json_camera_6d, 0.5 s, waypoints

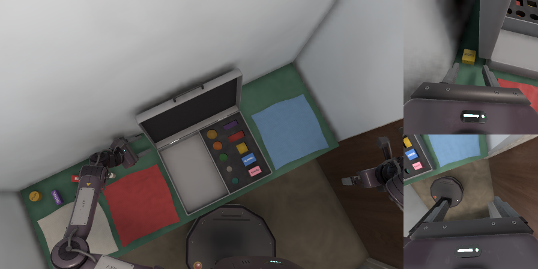R 502 131 969, 0 18 98, 97 -24 4, 110. L -237 41 1264, 61 -30 73, 58 80 -15, 56. Base. Camera 2110, 0 -18 -98
{"right": {"position": [0.502, 0.131, 0.969], "rotation": [-0.239, -0.955, 0.174, 0.971, -0.235, 0.045], "gripper": 0.110}, "left": {"position": [-0.237, 0.041, 1.264], "rotation": [0.540, -0.520, -0.662, 0.582, 0.799, -0.153], "gripper": 0.056}, "base": [0.000, 0.000, 0.000]}

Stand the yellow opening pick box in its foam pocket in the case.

{"right": {"position": [0.502, 0.131, 0.969], "rotation": [-0.239, -0.955, 0.174, 0.971, -0.235, 0.044], "gripper": 0.110}, "left": {"position": [-0.233, 0.037, 1.284], "rotation": [0.540, -0.520, -0.661, 0.585, 0.797, -0.149], "gripper": 0.056}, "base": [0.000, 0.000, 0.000]}
